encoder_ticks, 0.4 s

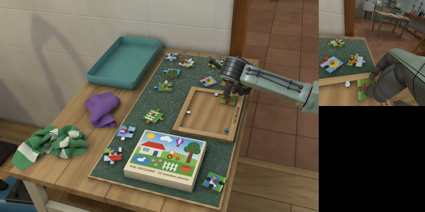R joints -27 -2 102 -43 -98 117, 509 41 881, 37 0 -93, 0 -100 0, 11, tips 20 35 149, 21 77 150, 8 53 89, -13 48 80. Torso joints 760. Camera -191 860 1674, 64 -44 -62, -60 -80 -6
1744,2023,3206,1563,939,3382,11,20,35,149,21,77,150,8,53,89,-13,48,80,760

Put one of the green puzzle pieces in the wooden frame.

1742,2026,3204,1563,937,3382,17,20,32,149,20,80,150,8,53,89,-13,48,79,760
